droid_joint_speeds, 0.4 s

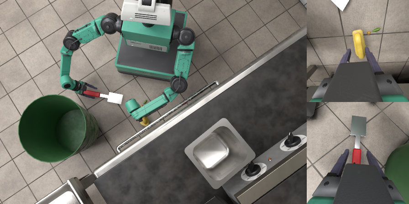R joints 47 64 -101 52 -28 58 43, 388 -330 64, 4 59 -80, 100 -3 4, 56. L joints 66 9 -84 58 -115 79 97, 471 -14 142, 6 4 -100, -72 69 -1, 45. Torso joints 113. Camera 610 134 1817, -13 -3 -99, -19 98 0

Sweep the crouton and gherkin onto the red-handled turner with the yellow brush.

[0.04, -0.06, -0.03, -0.13, -0.04, 0.09, 0.04, 0.29, -0.07, -0.01, 0.07, -0.19, 0.09, -0.03, -0.02, 0.44, 0.000]
